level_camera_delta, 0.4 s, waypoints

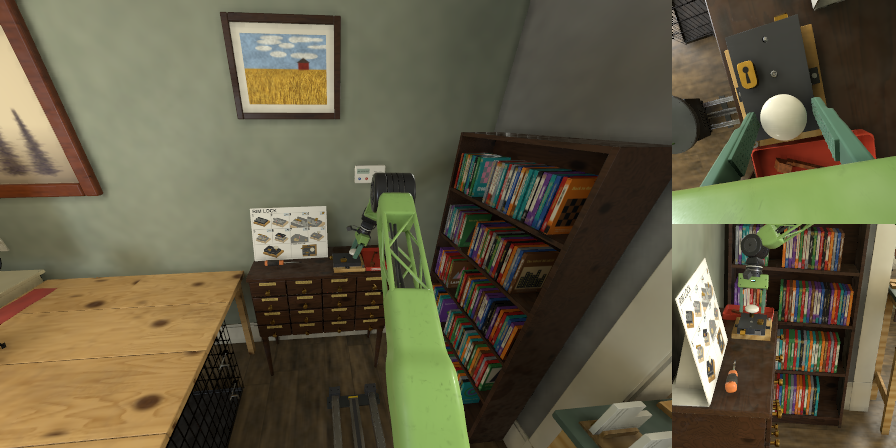R 98 676 1051, -36 93 -4, -9 1 100, 70. Camera 744, 0 43 90, 100 0 0

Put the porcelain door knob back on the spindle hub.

R494439484500500500500
